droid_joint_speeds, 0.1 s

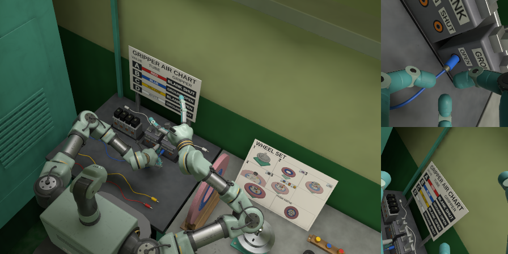R joints 98 41 -55 128 -140 64 -61, 485 -18 590, 66 75 -7, 75 -64 13, 142, tips 0 -82 147, 71 41 147, -71 41 147. L joints 86 26 -120 108 47 -82 -45, 600 118 76, 74 1 -67, 67 1 74, 25, tips 0 20 132, 18 -10 132, -18 -10 132. Torso joints 393. Base. Camera -321 -472 1637, 58 27 -77, 52 -85 9

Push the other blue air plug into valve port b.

[0.00, 0.00, 0.00, 0.00, 0.00, 0.00, 0.00, 0.00, 0.000, 0.000, 0.000, 0.000, 0.000, 0.000, 0.000, 0.000, 0.000, 0.01, 0.01, 0.00, 0.05, 0.02, -0.05, 0.03, 0.59, 0.000, 0.033, 0.046, 0.036, -0.026, 0.050, -0.032, -0.026, 0.050, 0.000, 0.000, 0.000, 0.00]
